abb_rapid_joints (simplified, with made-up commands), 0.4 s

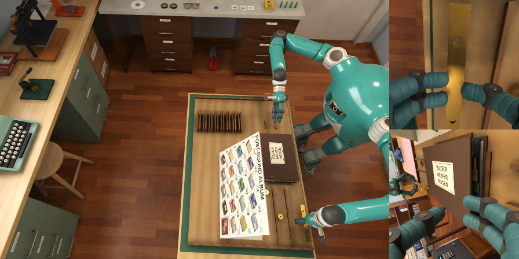R joints 91 72 -57 125 -87 33 -5, 476 3 913, 20 84 -51, -14 -49 -86, 20, tips 0 -19 145, 12 18 147, -12 18 146. L joints 123 96 -102 78 -72 80 -9, 528 516 852, 0 -1 -100, 97 -25 1, 12, tips 0 16 130, 12 -13 131, -12 -13 131. Torso joints 347. Base. Camera 1051 547 2002, -10 -47 -88, -98 21 0
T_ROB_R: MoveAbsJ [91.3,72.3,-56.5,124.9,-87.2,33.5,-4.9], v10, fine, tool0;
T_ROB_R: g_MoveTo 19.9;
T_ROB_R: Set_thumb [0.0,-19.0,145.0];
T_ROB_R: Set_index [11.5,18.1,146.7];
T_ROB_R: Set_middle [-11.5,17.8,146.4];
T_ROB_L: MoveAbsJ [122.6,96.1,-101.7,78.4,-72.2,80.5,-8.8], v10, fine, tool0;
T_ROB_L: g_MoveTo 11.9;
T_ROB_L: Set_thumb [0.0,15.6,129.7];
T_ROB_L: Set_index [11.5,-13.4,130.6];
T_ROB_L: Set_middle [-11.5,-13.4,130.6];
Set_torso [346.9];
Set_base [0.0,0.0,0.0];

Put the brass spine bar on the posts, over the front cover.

T_ROB_R: MoveAbsJ [91.3,72.4,-56.5,125.0,-87.1,33.4,-5.0], v10, fine, tool0;
T_ROB_R: g_MoveTo 20.0;
T_ROB_R: Set_thumb [0.0,-18.4,145.0];
T_ROB_R: Set_index [11.5,18.2,146.7];
T_ROB_R: Set_middle [-11.5,17.9,146.3];
T_ROB_L: MoveAbsJ [128.4,95.3,-104.7,82.2,-71.9,82.1,7.8], v100, fine, tool0;
T_ROB_L: g_MoveTo 0.0;
T_ROB_L: Set_thumb [0.0,8.6,125.6];
T_ROB_L: Set_index [11.5,-7.5,127.6];
T_ROB_L: Set_middle [-11.5,-7.5,127.5];
Set_base [-0.1,-0.2,0.0];
